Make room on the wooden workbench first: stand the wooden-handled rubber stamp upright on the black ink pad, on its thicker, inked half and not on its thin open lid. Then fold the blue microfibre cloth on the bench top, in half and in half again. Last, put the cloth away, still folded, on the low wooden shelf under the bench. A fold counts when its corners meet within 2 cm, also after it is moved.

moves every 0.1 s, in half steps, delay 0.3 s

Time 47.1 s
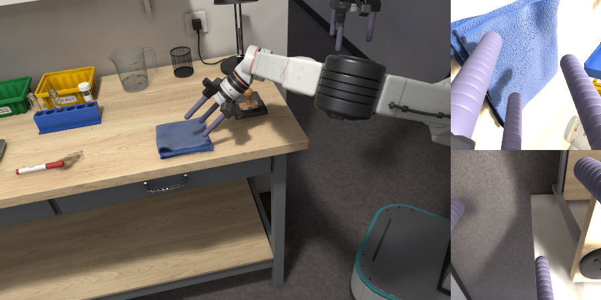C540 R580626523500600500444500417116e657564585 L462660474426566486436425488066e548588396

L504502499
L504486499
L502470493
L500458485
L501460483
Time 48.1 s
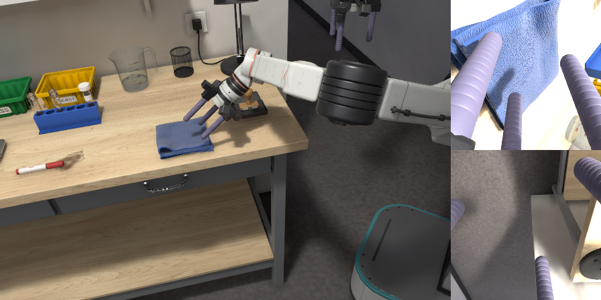C540 R580626523500600500444500417116e657564585 L462659471426566487435425488066e548589394

hold
L500502508
L498510520
L497524524e483508534
L499536523e482514531
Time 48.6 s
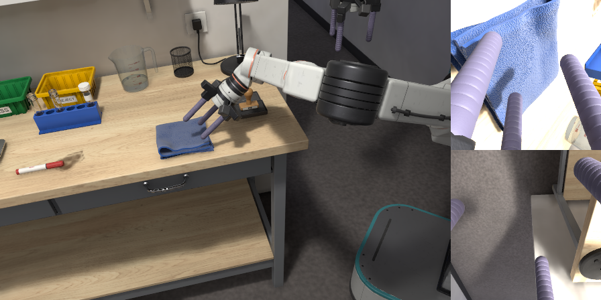C540 R580626523500600500444500417116e657564585 L462659471426566487435425488066e548589394

L500534513
L501520504501500502487
L506510500
L509506501500500500474
L507506502
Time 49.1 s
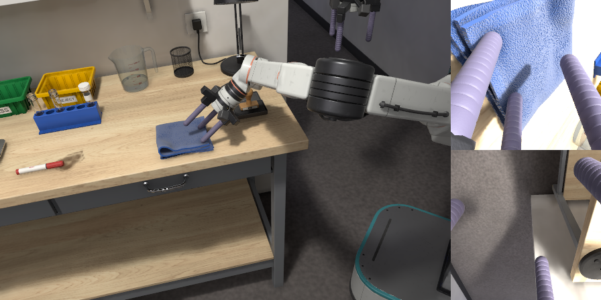C540 R580626523500600500444500417116e657564585 L460667476426566486435425488066e545591400

L506506500500500500487
L506506500
L506504500500500500486
L509504501
L509506501500500500492
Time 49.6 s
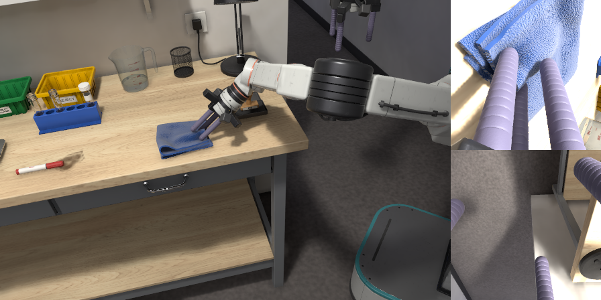C540 R580626523500600500444500417116e657564585 L462669476426565486436424488027e545591400

L508506500500500500492
L506506500499500498493
L506504500499500498493
L504504501499500498515
L502500499
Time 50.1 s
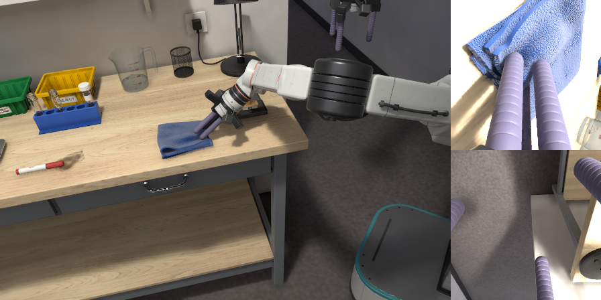C540 R580626523500600500444500417116e657564585 L463670477425565487436424488013e544591401

L499494498500500500528
L498492499
L498494499499500498522
L498496499
L498496499500500500512
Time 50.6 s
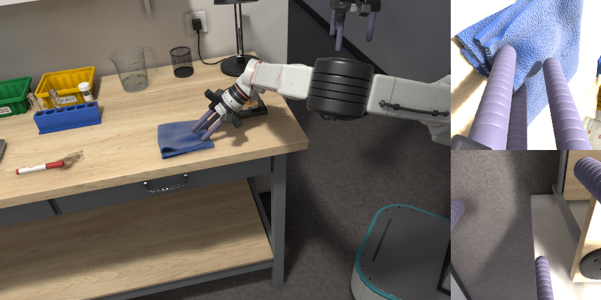C540 R580626523500600500444500417116e657564585 L462669477425565487436424489041e545591401

L496496499
L498496499500500500511
L498496499
L498498499
L498490499
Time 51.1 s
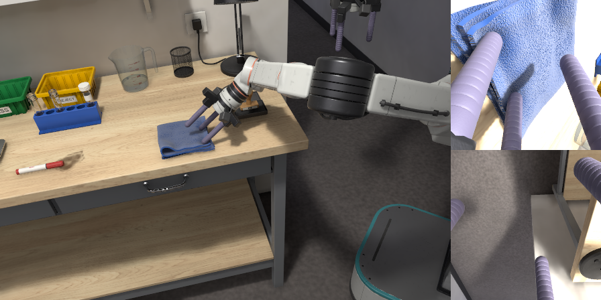C540 R580626523500600500444500417116e657564585 L461668477425565487436424489070e545591401

L499482498500500500494e499502498
L503470489e505500488
L508458479500498500490e510496478
L510460478
L509474483
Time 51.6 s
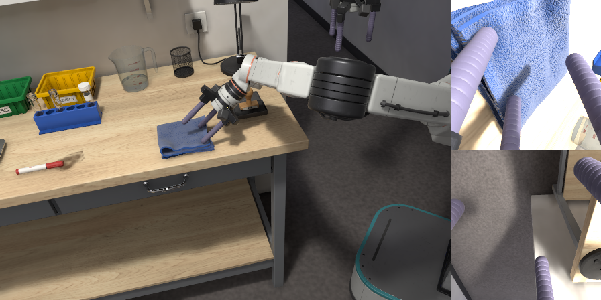C540 R580626523500600500444500417116e657564585 L460665476426566487435424489076e545590400

L507490489
hold
hold
hold
hold
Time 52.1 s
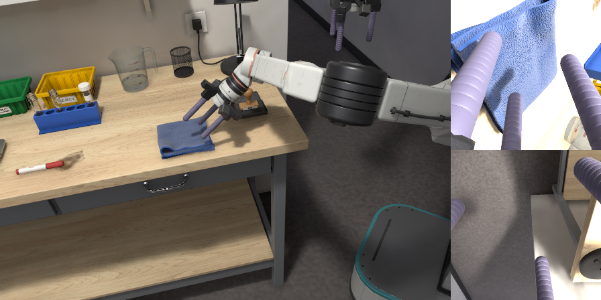C540 R580626523500600500444500417116e657564585 L462659471426566486436425488066e548590394

hold
hold
L502496499
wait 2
L505500503500498500500
L506502506500494500500
L510508512500488500500
L513514515500482500500
L512526513500484500500
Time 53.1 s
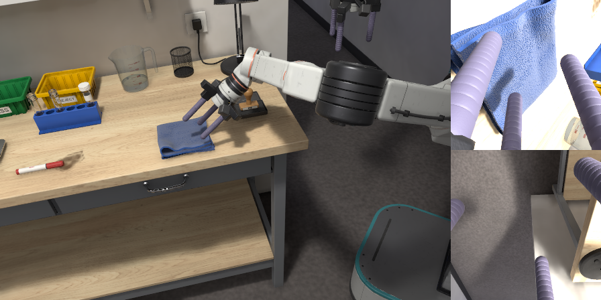C540 R580626523500600500444500417116e657564585 L462659471426566486436425488066e548590394

L509536510500490500500
L505530503
L502516499501498502508e492512509
L503504495
L502498493500500500517
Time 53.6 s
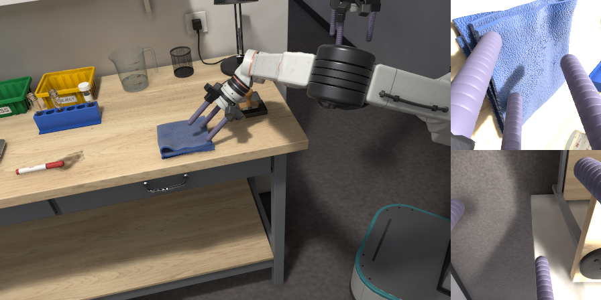C540 R580626523500600500444500417116e657564585 L464666474428566477437425480066e545587405

L501496491
L503498491499500498511
L503498491
L501496491
L502498493
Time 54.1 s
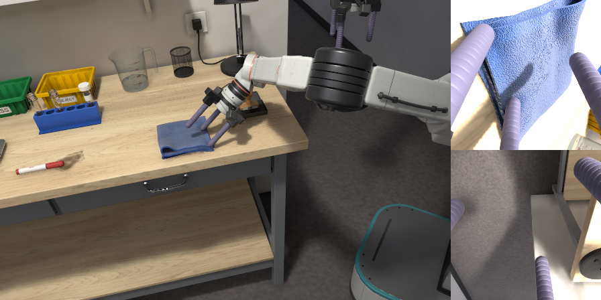C540 R580626523500600500444500417116e657564585 L464667473428565476438424479083e545588404

L503496497
L501484498498500501500
L501472498498504501481
L498464499500512500500
L494464500500518500474
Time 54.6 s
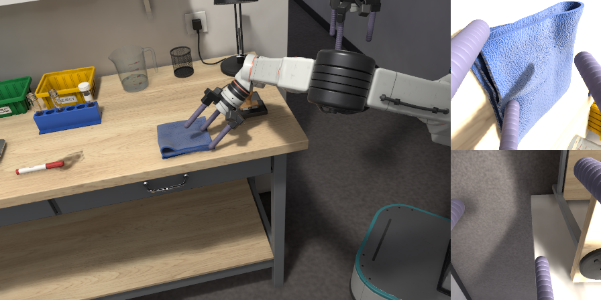C540 R580626523500600500444500417116e657564585 L464667472429566477438425479092e545588402

L494474500500518500500e505516467
L498486501499514502500
L500496500
L501496502500502500500
hold
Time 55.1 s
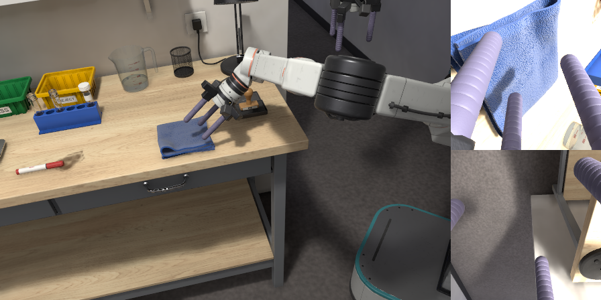C540 R580626523500600500444500417116e657564585 L462659471426566484436425486066e548589395

hold
L504500505
L505506515
L504518526500502500500
L505526532500504500500
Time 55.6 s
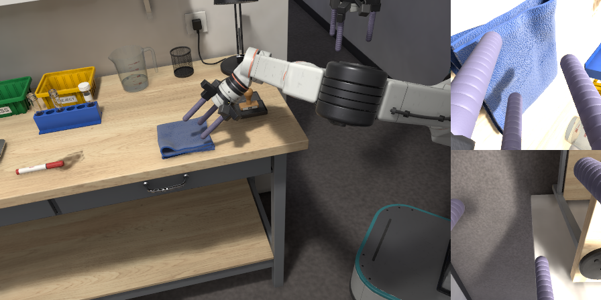C540 R580626523500600500444500417116e657564585 L462659471426566487435425489066e548590393

L504528522
L503526510
L502518501
L504512499500500500486
L506508500
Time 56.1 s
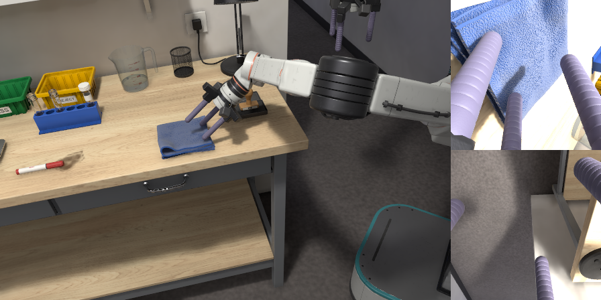C540 R580626523500600500444500417116e657564585 L462665477426566488435425490066e546590399

L506506500500500500473
L506508500
L506506500500500500487e494510502
L509506501
L508506500500500500486
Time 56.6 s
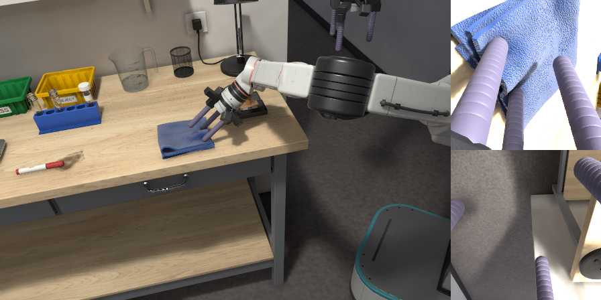C540 R580626523500600500444500417116e657564585 L462669477426566488435425489040e545590400

L509506501
L508506500500500500491
L506506500500500500491
L506504500499500498493
L506496500499500498493
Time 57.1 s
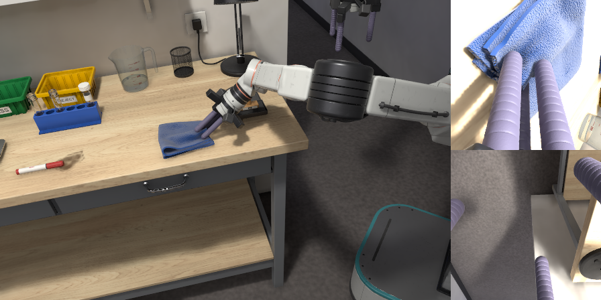C540 R580626523500600500444500417116e657564585 L464670478425565488436424489017e545592400

L506484500499500498493
L508462498
L509440495501500496500
L510428491502500493500e515486481
L509426489501500491500e515486481
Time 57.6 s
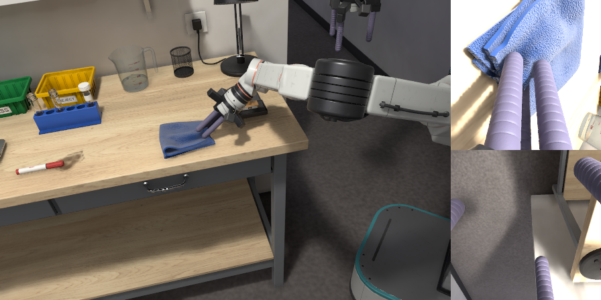C540 R580626523500600500444500417116e657564585 L464669478425566488435424490015e545591400

L508430485501500489500e514486485
L506434486500500487500e513486488
L505452488501500489500
L504470493500500494500
L503484497
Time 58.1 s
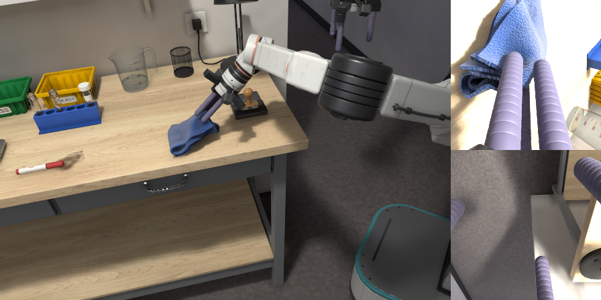C540 R580626523500600500444500417116e657564585 L466652475430571489430429489015e550587393

hold
hold
L504498499
hold
hold
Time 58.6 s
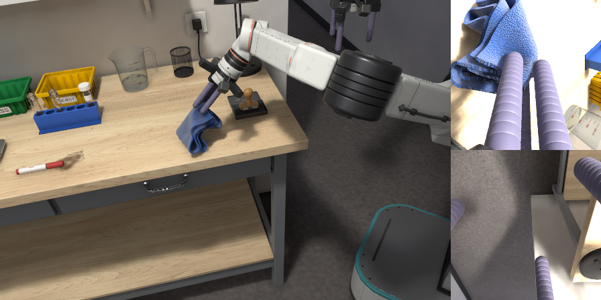C540 R580626523500600500444500417116e657564585 L466645473434575490426433489015e551585392

hold
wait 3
L506496492499502496500
L507496483500506494500
L513494467498510488500
L517492453497516482500
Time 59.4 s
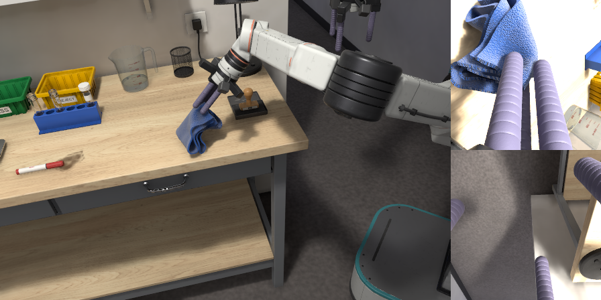C540 R580626523500600500444500417116e657564585 L466645473434575490426433488015e551585392

L520492442497520478500
L522492435497522476500
L524492434496524474500e514542450
L524492434496524474500
L524492434496524474500
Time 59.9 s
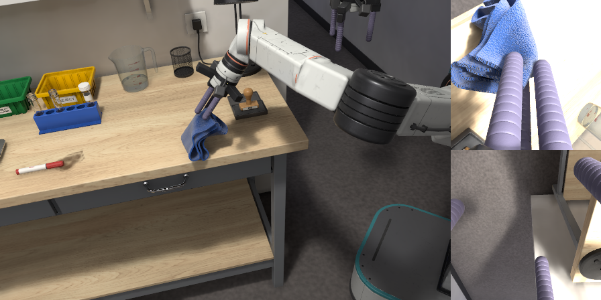C540 R580626523500600500444500417116e657564585 L469644463444583496417444498014e555590380

L523490432496524474500
L523490432494524475500
L523490432494524475500
L523490439497520476500
L521490446497518478500
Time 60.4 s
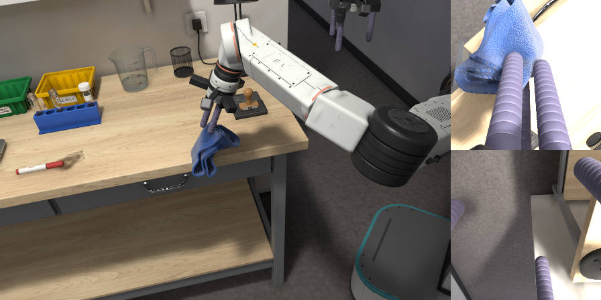C540 R580626523500600500444500417116e657564585 L475642444465594504408465519014e560601367

L515492460495514485500
L509492476497508490500
L507494489499504496500
hold
hold
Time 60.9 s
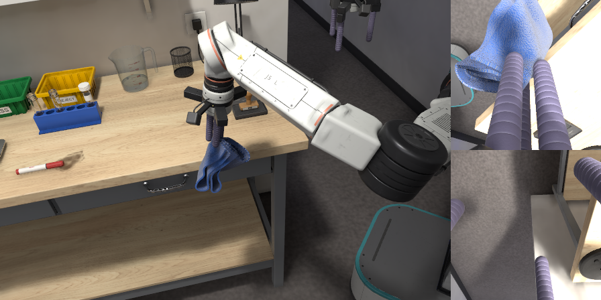C540 R580626523500600500444500417116e657564585 L480641428485599506408484537014e562604364

hold
hold
hold
L503498503
hold
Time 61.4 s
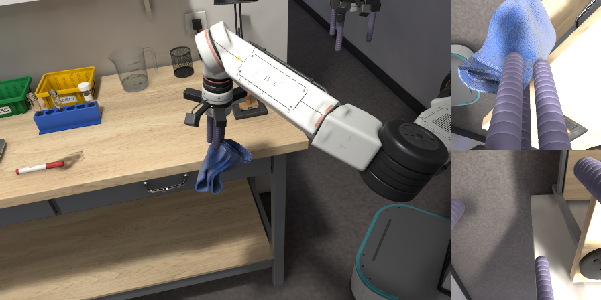C540 R580626523500600500444500417116e657564585 L480640427487599505409486538014e562604364

hold
hold
hold
hold
R504504501e498508499 L504502501e497508503
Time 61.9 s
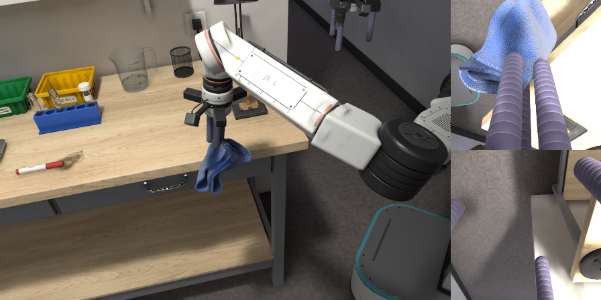C540 R580626523500600500444500417116e657564585 L480641427487599505409486538014e562604364

R504514501e498516499 L504512501e497516503
R502522501e496526499 L504522499e497524503
R502530499e495534497 L502528499e497530503
R502540499e496540499 L502536501e497538503
R502546501e496544501 L502544501e497540503
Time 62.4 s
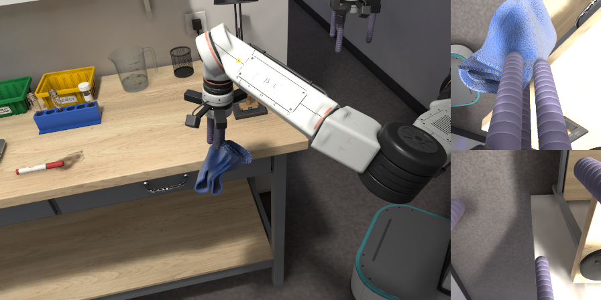C540 R581628523500600500444500417116e657566585 L480642427487599505409486538014e562606364

R504546501e496544501 L504544501e498542501
R504544501e496544501 L504542501e499542502
R504540501e496542499 L504538501e497540503
R502538501e496542499 L504536501e497538503
R502536501e497540497 L502534499e497536503
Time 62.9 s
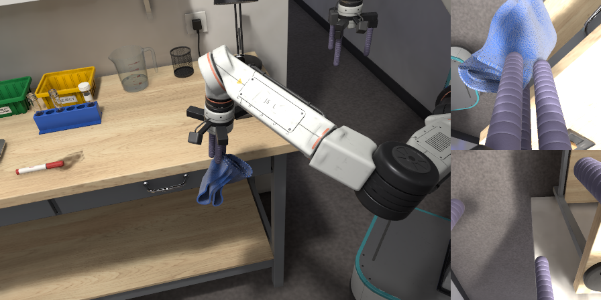C540 R580639523500600500444500417116e657576585 L480654427487599505409486538014e562617363

R502538499e497540497 L502536499e497538503
R504540499e496542499 L504538501e497538503
R504538501e496542499 L504538501e499538502
R502538501e498542499 L502538501e497538503
R502538501e498542499 L502536501e497538503
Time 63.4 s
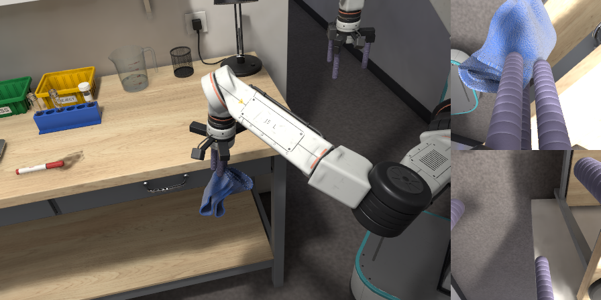C540 R580651523500600500444500417116e657588585 L480665427487599505409486538014e562628363

R502540499e496542499 L504536499e497538503
R502538499e498540499 L504536499e499538502
R504538501e498542499 L502538501e497538503
R504538501e498542499 L502538501e497540503
R502540501e496542499 L504538501e497540503
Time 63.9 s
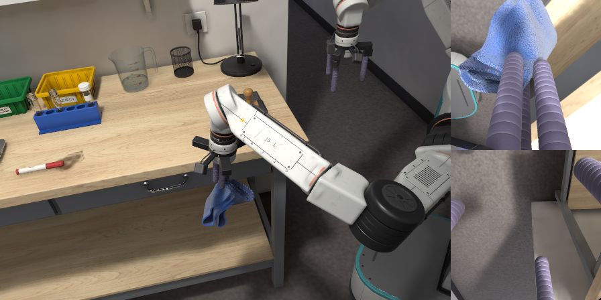C540 R580662523500600500444500417116e657599585 L480676427487599505409486538014e562640363

R502538499e496542499 L504536499e499538502
R502540499e496542499 L502536499e499538502
R502538501e498540499 L502534501e497538503
R502538501e498540499 L502536501e497538503
R502536501e498540499 L504536501e499538502
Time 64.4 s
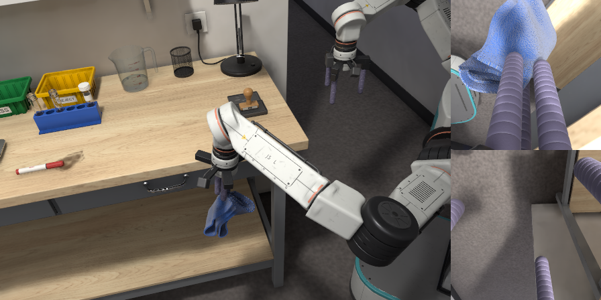C540 R580673523500600500444500417116e656610585 L480688427487599505409486538014e562651363

R504536501e498542499 L504536499e499538502
R504532499e499540498 L502532499e497536505
R502526499e499536496 L502524501e497532505
R502518501e499524496 L502514501e497522505
R502508501e498512499 L502506501
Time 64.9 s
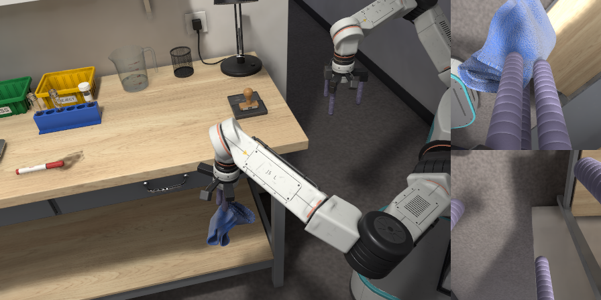C540 R580684523500600500444500417116e657621585 L480699427487599505409486538014e562662363

L504500501
hold
hold
hold
hold
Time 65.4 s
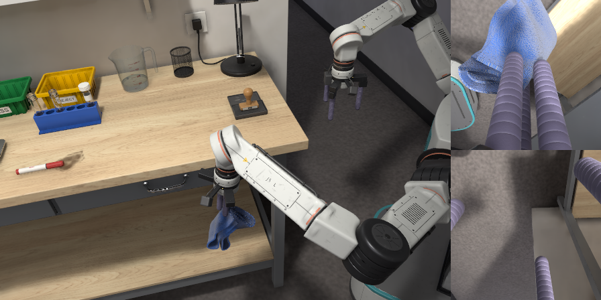C540 R581688523500600500444500417116e657627585 L480703427487599505409486538014e562667364

hold
L502510501500502500500
L502526501
L502552499502504501500
L502576499505506503500
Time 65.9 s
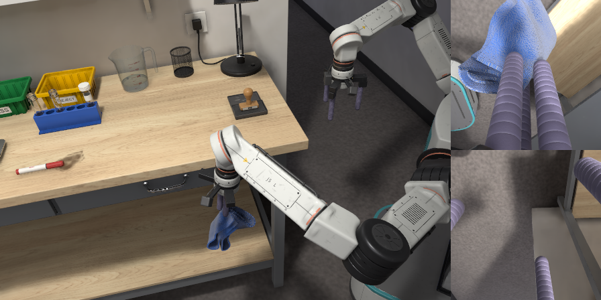C540 R580688523500600500444500417116e657627585 L480703427487599505409486538014e562667364

L502592499
L501598502503504503500
L501600504504506505500
L501600504506508505500
L500600508506508506500
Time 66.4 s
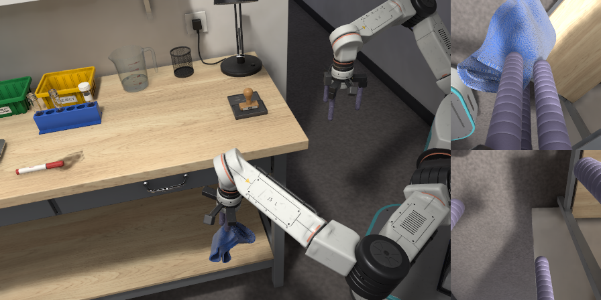C540 R580688523500600500444500417116e657627585 L480723427486599507410484540014e563676360

L500600515507510508500
L501596523509512510500
L499596530512514511500
L497594537512518513500
L496590543515520514500
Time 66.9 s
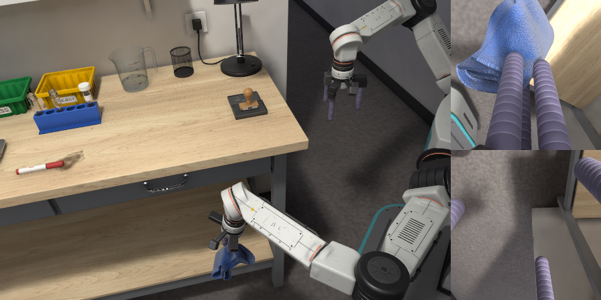C540 R580688523500600500444500417116e657627585 L480751430481597513414477546014e565686357

L494582550515520516500
L494576554516522518500
L495570558518522518500
L494568562518522518500
L490562570515522516500e452490554
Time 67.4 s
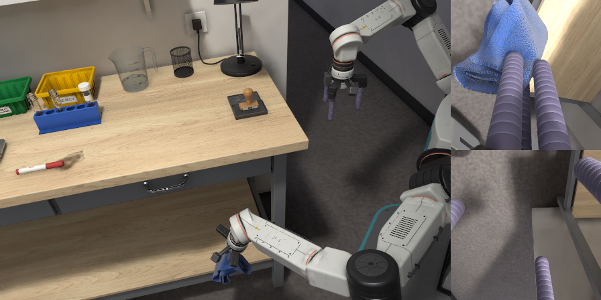C540 R580688523500600500444500417116e657627585 L478777441473592528426462556014e563687359

L488558579515522516500e444494569
L485550582515520514500e441498581
L485538580512516513500e450506576
L485532580510514512500e461526564
L482528585510512512500e466544559
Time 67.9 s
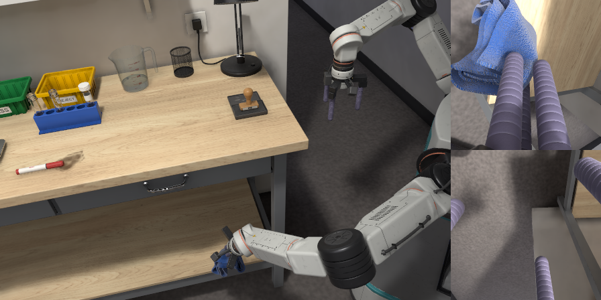C540 R580688523500600500444500417116e657627585 L475796460468583546445444562014e552683372

L479524594511512509500e472554559
L476522601509514510500
L478522605509514510500
L480520598509512510500e489572553
L481516587509510510500e493568552
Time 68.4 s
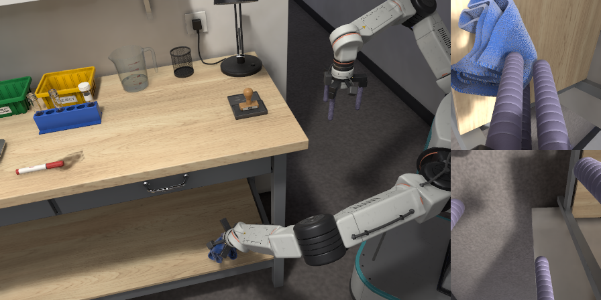C540 R580688523500600500444500417116e657626585 L470805483467575557458434563014e541690390

L487508567508508506500e499558538
L494504542506506505500e503544522
L499498523e502526512
Le503514503
hold
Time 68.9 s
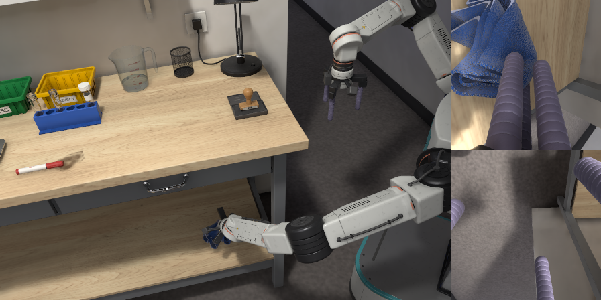C540 R580688523500600500444500417116e657627585 L464811504468569565469427561014e538707404

hold
hold
hold
L500496500
L501494502
L501494502
